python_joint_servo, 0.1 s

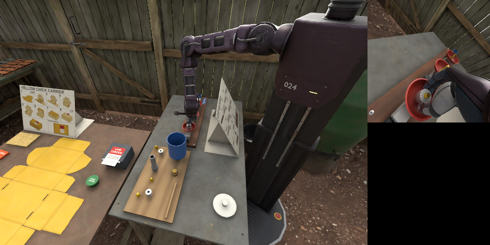R joints 16 81 -86 103 -132 58 5, 133 -450 99, 11 9 -99, -75 -65 -14, 24, tips 12 19 105, 20 56 106, 5 55 105, -9 34 56, -18 33 50. Torso joints 850. Base. Camera 685 55 758, -54 -54 -65, -69 72 -3
arm.servo_j([0.272, 1.412, -1.497, 1.796, -2.295, 1.016, 0.086])
arm.gripper.move(0.024)
arm.move_thumb(0.012, 0.019, 0.105)
arm.move_index(0.020, 0.056, 0.106)
arm.move_middle(0.005, 0.055, 0.105)
arm.move_ring(-0.009, 0.034, 0.056)
arm.move_little(-0.018, 0.033, 0.050)
torso.move(0.850)
base.move(0.000, 0.000, 0.000)

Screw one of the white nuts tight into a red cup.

arm.servo_j([0.279, 1.407, -1.461, 1.736, -2.095, 1.001, 0.156])
arm.gripper.move(0.007)
arm.move_thumb(0.013, 0.029, 0.103)
arm.move_index(0.019, 0.054, 0.105)
arm.move_middle(0.005, 0.054, 0.104)
arm.move_ring(-0.009, 0.034, 0.053)
arm.move_little(-0.017, 0.033, 0.048)
